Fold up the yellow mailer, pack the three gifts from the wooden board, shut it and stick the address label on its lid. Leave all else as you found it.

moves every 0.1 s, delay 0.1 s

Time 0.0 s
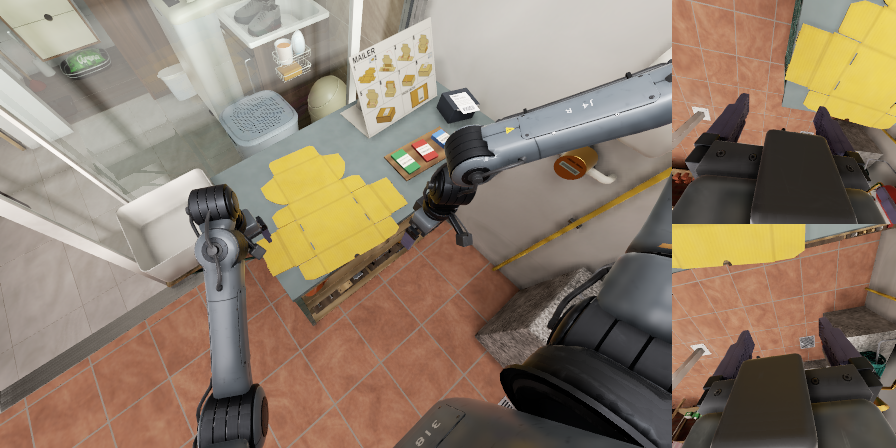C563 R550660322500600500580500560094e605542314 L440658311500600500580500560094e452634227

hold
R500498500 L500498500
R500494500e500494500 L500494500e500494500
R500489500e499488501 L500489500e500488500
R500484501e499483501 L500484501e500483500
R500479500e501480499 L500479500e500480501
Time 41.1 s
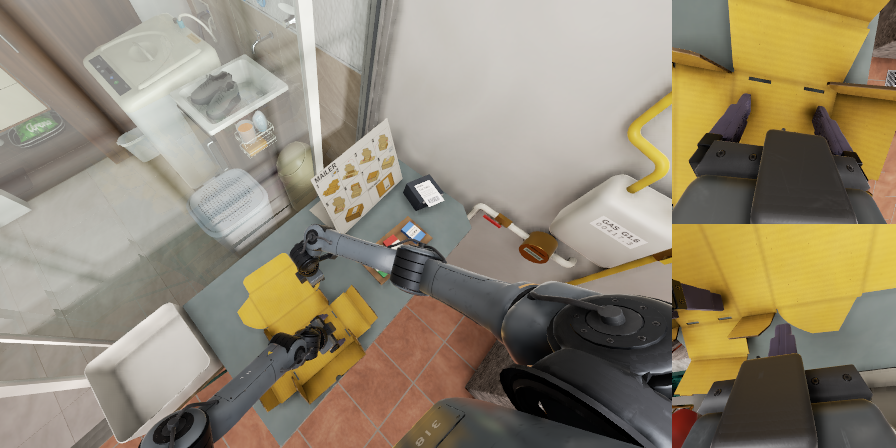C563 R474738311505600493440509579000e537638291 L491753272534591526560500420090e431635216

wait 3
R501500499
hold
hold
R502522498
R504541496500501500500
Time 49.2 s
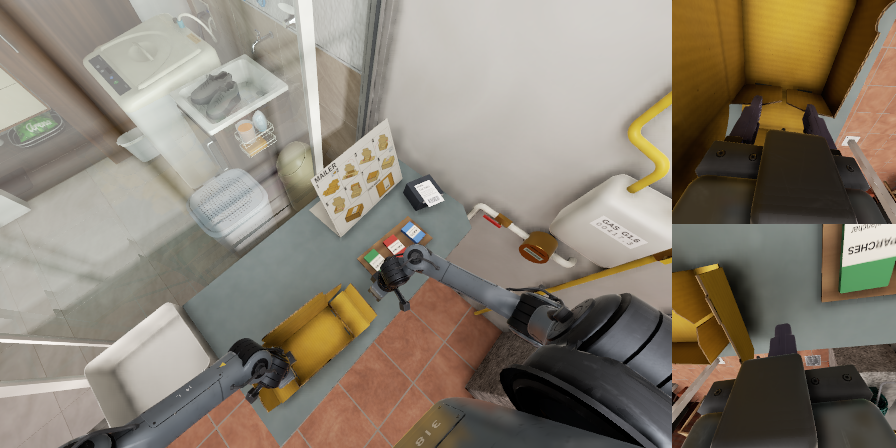C563 R530742298489599491577515562000e597644264 L454737244500600500560500420060e406620211

R500501500
hold
R500500500
hold
R499499499 L501503499500500499497
R490497494 L502502499500499499497
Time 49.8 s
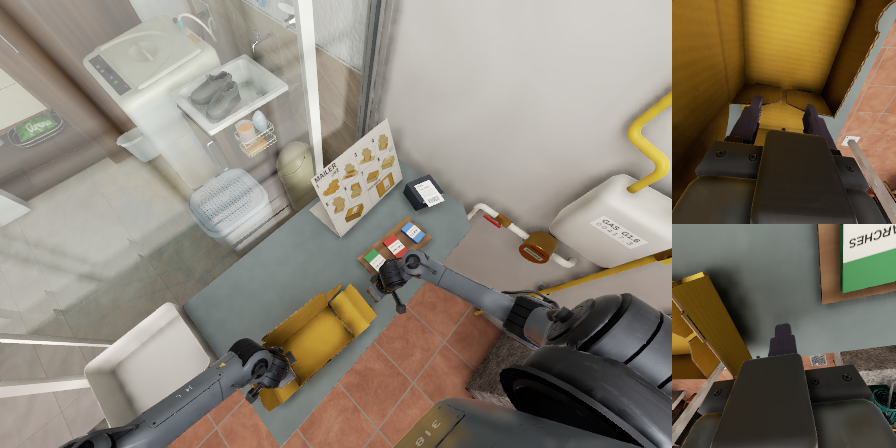C563 R530744298489599492579514559000e596644264 L454737244500600500560500420060e406620211

R480495488500499500500 L502501500500497500500
R474494486500498500500
R474493486500498500517
R477489486499499501500
R481484485499500502534
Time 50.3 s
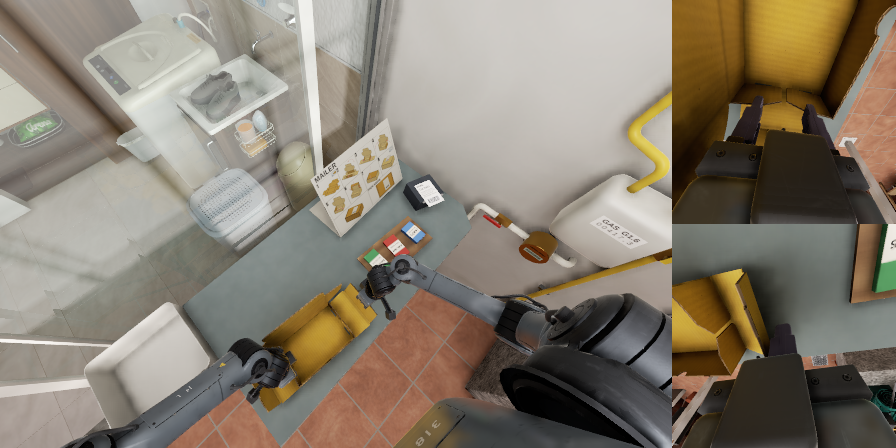C563 R521742293489599492578514561000e591647262 L455737244500600500562500421057e406620211

R483486486498500503500
R484492486496500504540
R484497487495500505530
R484500487494500507517
R483504486493500509500
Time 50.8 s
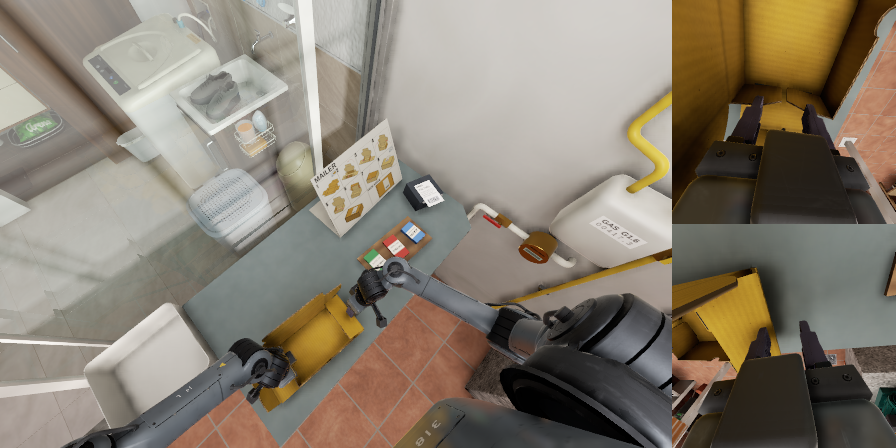C563 R510735286483598486577522560051e587649258 L455737245500600500562500421057e406620211

R480506484492501511500
R479503487497503513500
R480499491504505514500
R483500493510505509500
R485504495515505502497
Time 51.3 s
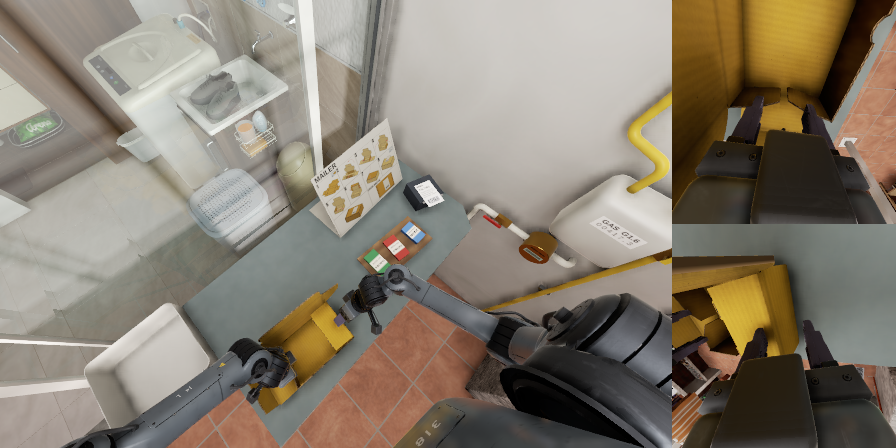C563 R499736279461590482572542556053e588649253 L455737245500600500562500421057e406620211

R489505497515504498500
R494504499512503497495
R496504501511503497500
R497505501510502497500
R498506501510501497500
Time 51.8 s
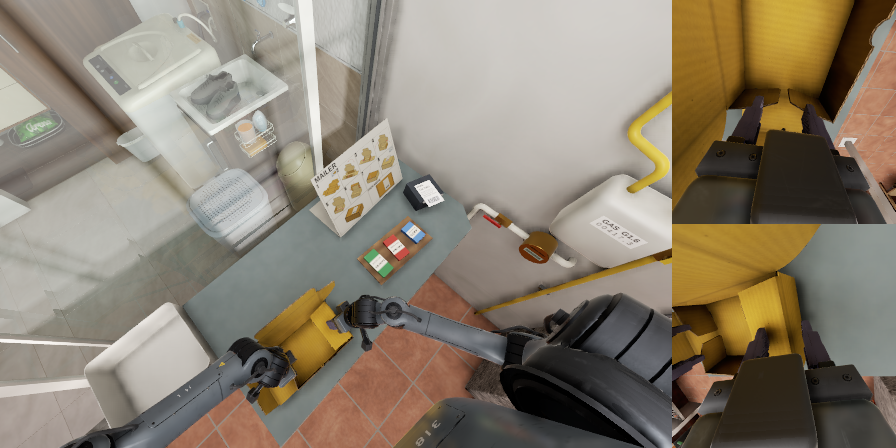C563 R493737278462592506576527559048e591648247 L455737245500600500562500421057e406620211

R499507502510501497500
R499507502510501497500
R498506502509501497500
R499506502509501497500
R499506502510501497500
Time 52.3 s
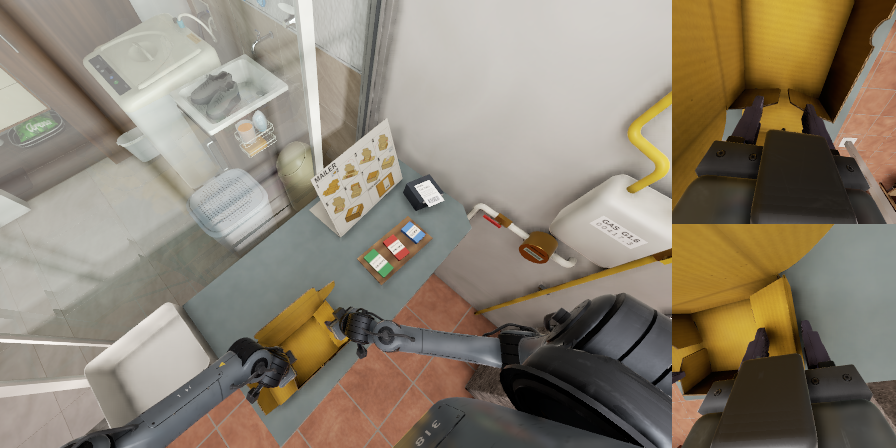C563 R492740279467592523578512561048e589649249 L455737245500600500562500421057e406620211

R499505502510501497500
R500506503510501497500
R500508505513500497500
R500509507517499497491
R502508509519499497500
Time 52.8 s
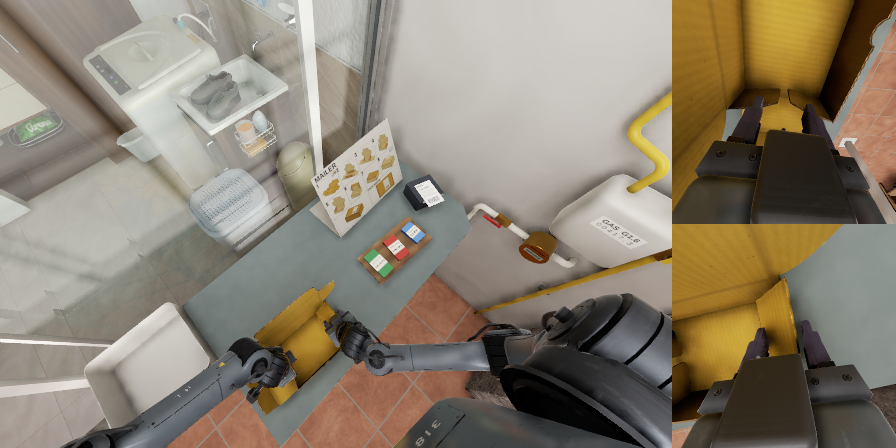C563 R491743280472588539579498561048e582651250 L455737245500600500562500421057e406620211

R505507511518499496481
R508506511513499496500
R510506512507499497500
R509505509503500498500
R506504505502501499490
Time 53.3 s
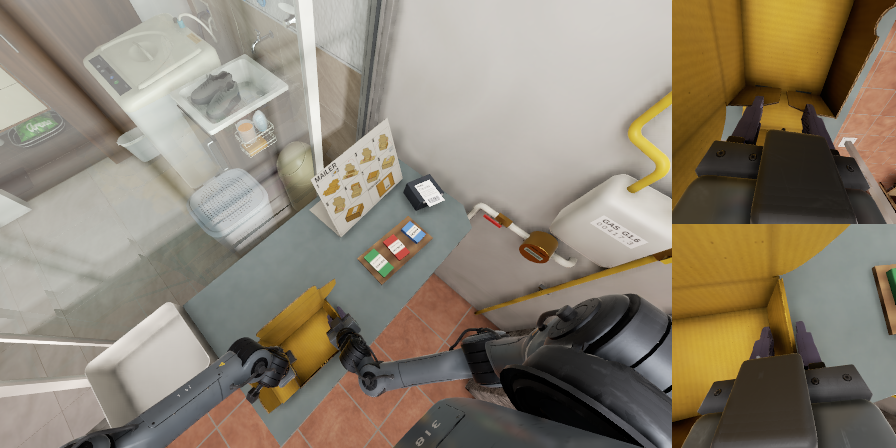C563 R493746285475575561576476561032e574653249 L455737245500600500562500421057e406620211

R503503502501501499495
hold
hold
R503504501501502499497
R503506502502502498496
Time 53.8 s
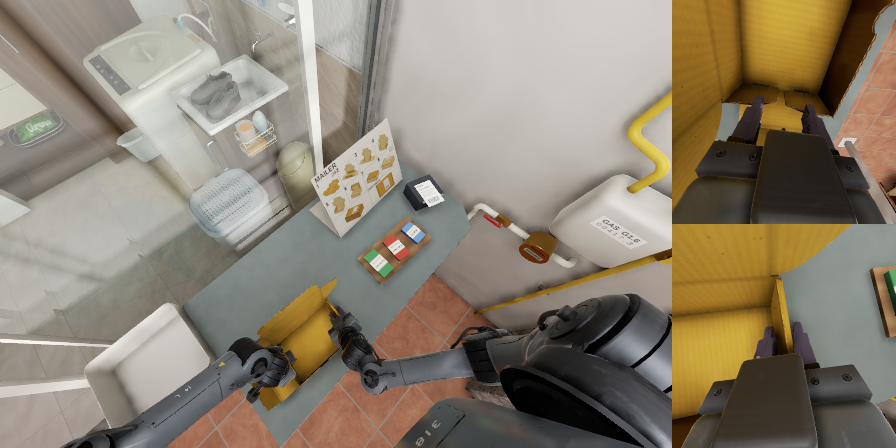C563 R494747286474574562575476561026e575653249 L455737245500600500562500421057e406620211

R504508502
R503509501502501498497
R503511501
R503512501501501498500
R503513500
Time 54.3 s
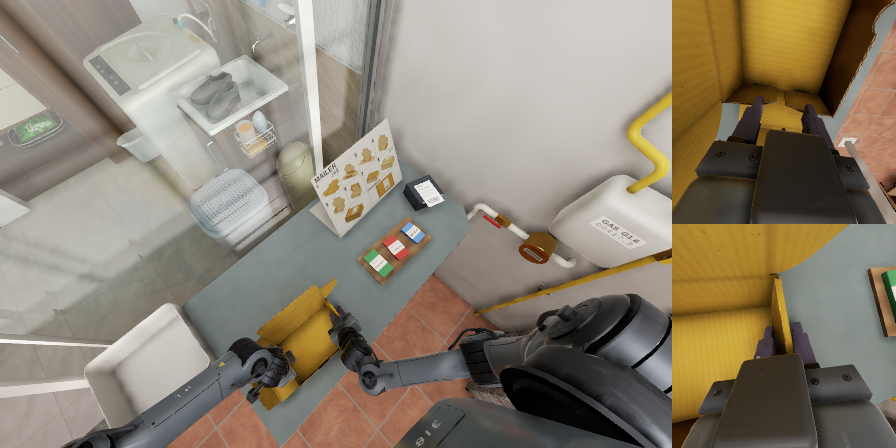C563 R494748286476574563576474560026e573653249 L455737245500600500562500421057e406620211

hold
R502511500502500500504
R501511500502500501500
hold
R500507500502500503500
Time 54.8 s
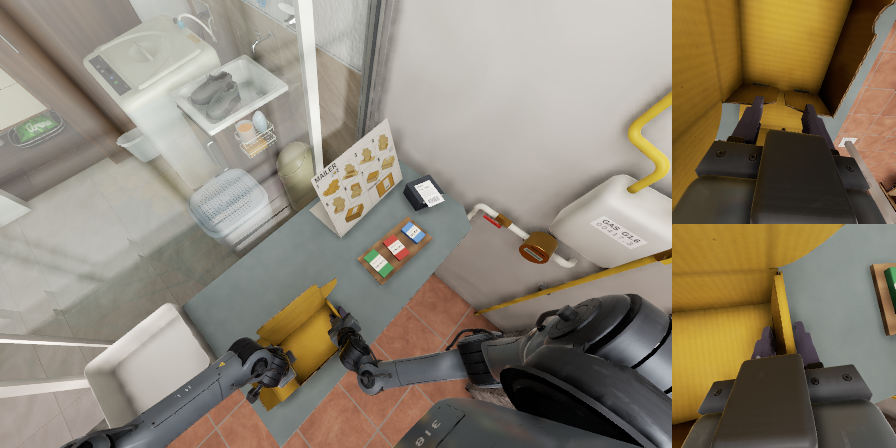C563 R495749286478575562575472560031e572653248 L455737245500600500562500421057e406620211

R500507500501500503500
R500507500
R500507500
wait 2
R500504500 L501504497500500500497
R500502500 L501505497
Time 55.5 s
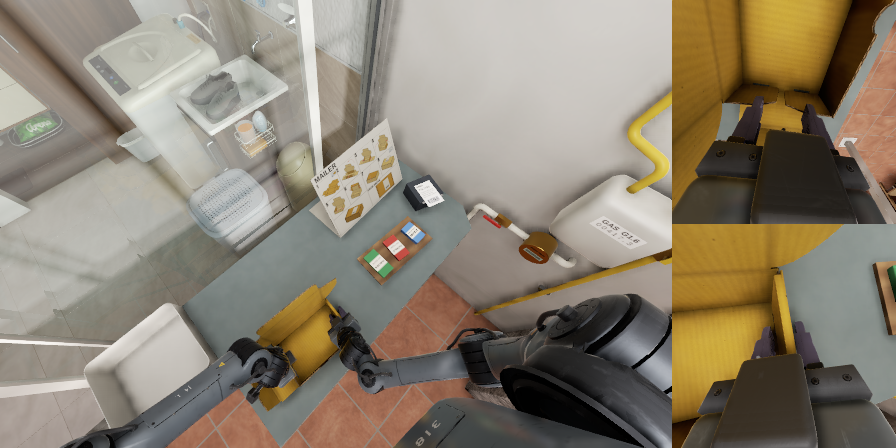C563 R495749286477576561575474560032e572653248 L455737245500600500562500421056e406620211

hold
L500502497500499500463
L497486497500493500500
L492468498500485500460
L488467495500478498472e479485482
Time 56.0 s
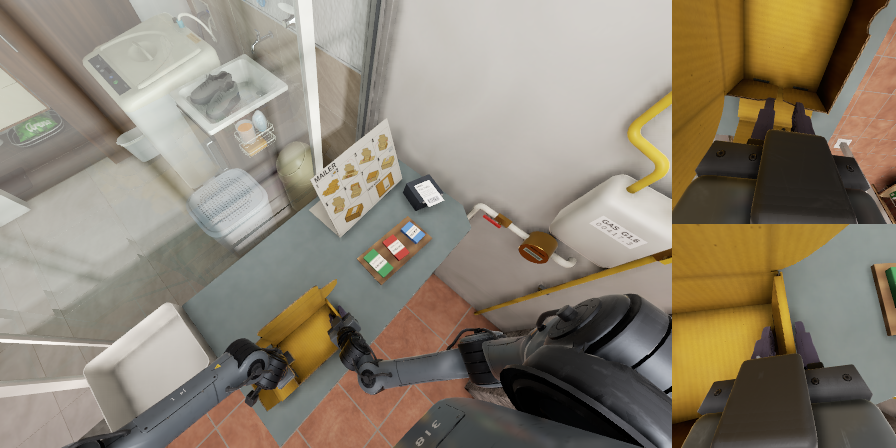C563 R494749286477575562576474560032e572653248 L454732244500600500568500426020e404619209

L487476491501474496500
L485483489502473495500
L484489486502472495500
L481494483502472495500
L478500479501472495500
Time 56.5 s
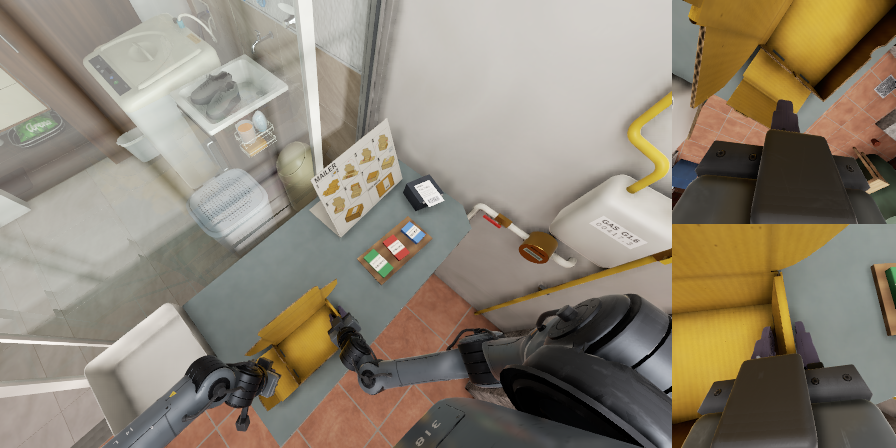C563 R494749286477575562576474560032e572653248 L446722240506600504593496464000e393614194

L476504477500472495500e490492462
L475507476499472495500
L474509476499472495500
L475513476499473495500
L477523479498473497500
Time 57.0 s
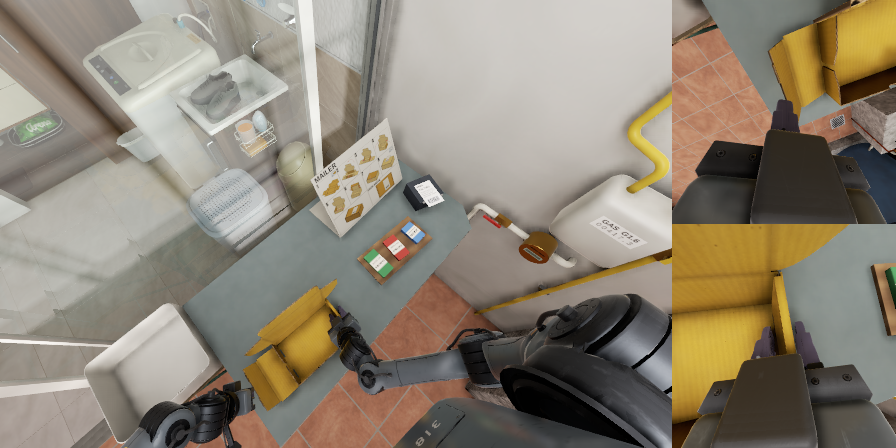C563 R494749286477575562576474560032e572653248 L431724226512599509596486523000e388610172

L482532483497473498500
L489541489497476499500e511518502
L494543494497481500500
L498527498498489500500
L499509498
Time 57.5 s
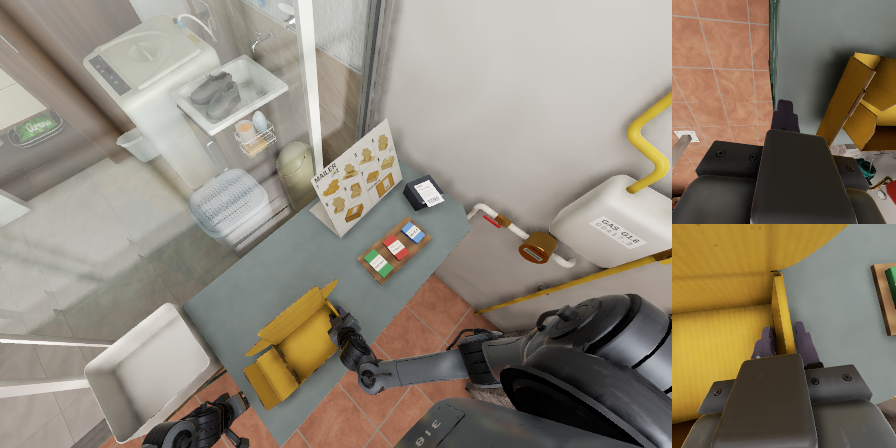C563 R494749286477575562576474560032e572653248 L424744219511599509577486562000e393617168

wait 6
L500500499
hold
hold
hold
L509497507
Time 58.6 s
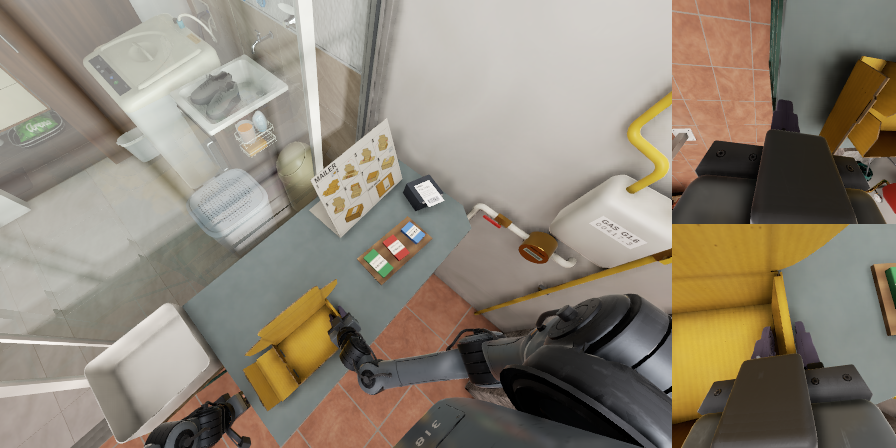C563 R494749286477575562576474560032e572653248 L424745219511599509576486563000e394619168

L517493515
L521492519
L520492518500501500517
L523487520500500499500e502503515
L525483520501500498534e500501514
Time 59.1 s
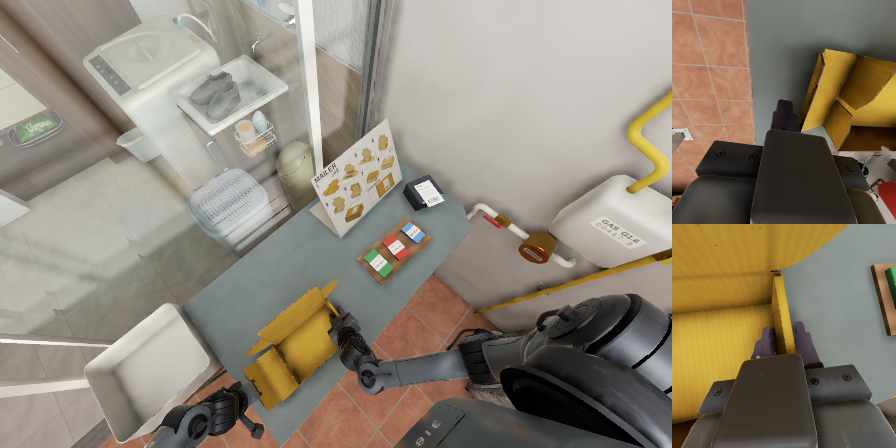C563 R494749286477575562576474560032e572653248 L432741227511599509577486562000e395621172

L521486518502500497500
L518490514503500496540
L516495513505500494533
L515500512506500493520
L517503513507500491500
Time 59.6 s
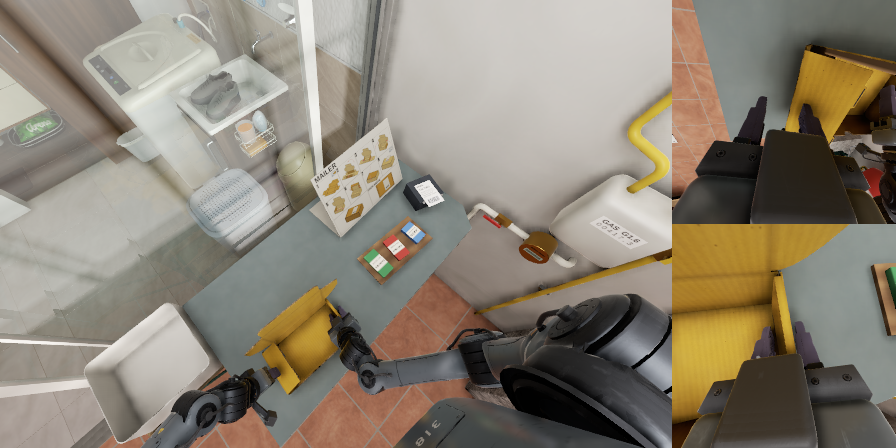C563 R494749286477575562576474560032e572653248 L444734237519597515575476561053e395621176

L520505516509500491500
L518504517513498495500
L513501518514495501500e507507491
L508502516510494509500e509509499
L506504515504495515497
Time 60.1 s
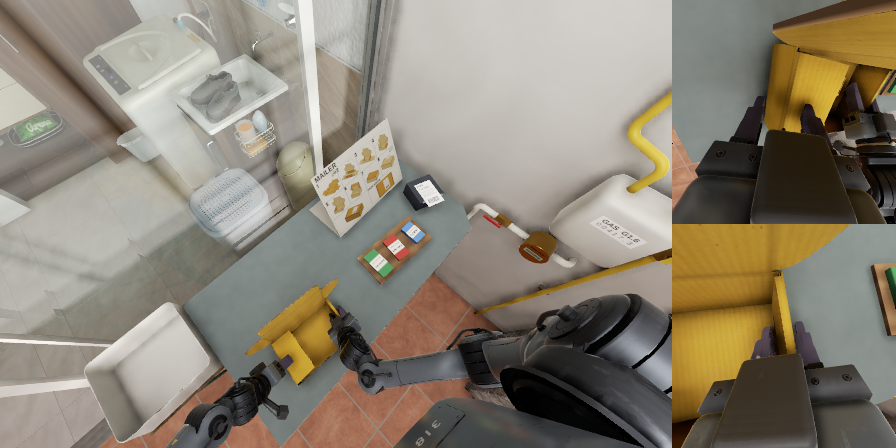C563 R494749286477575562576474560032e572653249 L453736246524590536571458557053e399625173

L504505509501496514500
L502504506500497512495
L500504503499498511500
L500504503499498510500
L499505503499498510500
